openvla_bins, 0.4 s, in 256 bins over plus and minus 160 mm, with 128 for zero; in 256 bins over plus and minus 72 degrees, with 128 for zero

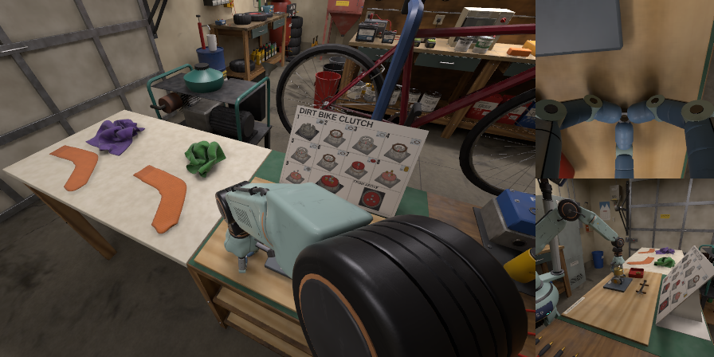R -67 230 635, -1 72 70, -86 35 -37, 9, tips 0 -13 132, 10 6 132, -11 6 132. Base. Camera 615, 0 -72 -69

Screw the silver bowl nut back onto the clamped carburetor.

128 122 122 128 128 128 0 128 128 128 128 128 128 128 128 128 128 128 128
